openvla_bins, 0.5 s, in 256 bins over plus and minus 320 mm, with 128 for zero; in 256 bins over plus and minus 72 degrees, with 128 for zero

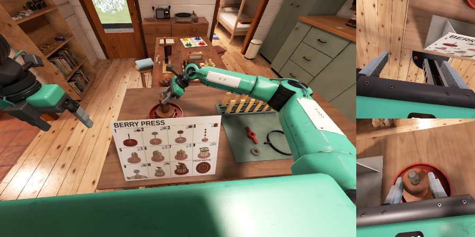R -77 -110 645, -71 50 50, -13 -79 60, 50. L -320 18 341, 0 62 79, 100 -7 5, 110. Base. Camera 617, 0 -62 -79

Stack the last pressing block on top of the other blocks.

128 128 128 128 128 128 164 128 128 128 128 128 128 255 128 128 128
